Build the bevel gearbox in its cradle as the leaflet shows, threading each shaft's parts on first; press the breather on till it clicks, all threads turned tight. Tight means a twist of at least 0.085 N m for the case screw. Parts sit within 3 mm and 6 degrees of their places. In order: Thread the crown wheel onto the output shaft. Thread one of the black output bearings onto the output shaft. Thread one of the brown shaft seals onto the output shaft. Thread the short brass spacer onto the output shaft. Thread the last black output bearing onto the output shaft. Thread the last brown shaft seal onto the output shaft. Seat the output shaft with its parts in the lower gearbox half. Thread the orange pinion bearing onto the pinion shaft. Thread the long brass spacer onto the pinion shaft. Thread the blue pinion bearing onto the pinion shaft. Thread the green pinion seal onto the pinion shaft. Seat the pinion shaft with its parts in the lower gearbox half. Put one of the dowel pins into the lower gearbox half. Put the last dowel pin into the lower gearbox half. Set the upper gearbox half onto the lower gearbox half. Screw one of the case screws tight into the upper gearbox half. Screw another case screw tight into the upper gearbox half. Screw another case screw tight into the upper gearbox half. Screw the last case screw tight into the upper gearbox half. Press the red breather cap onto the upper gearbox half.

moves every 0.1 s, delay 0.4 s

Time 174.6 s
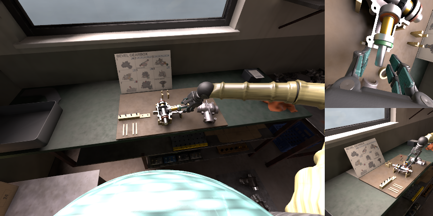C549 R541661393473592530488466593052e656574318 E498549

hold
R500500500500500500500
hold
R499500500500500499500
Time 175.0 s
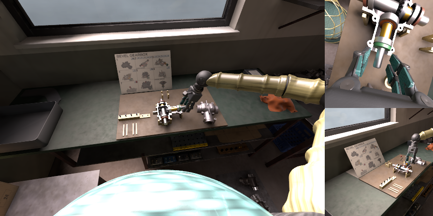C549 R539661393468595499487497599052e651576324 E498549

R498499499500500495500
R497498499501500490500
R494497499502500485500
R492497498501500483500
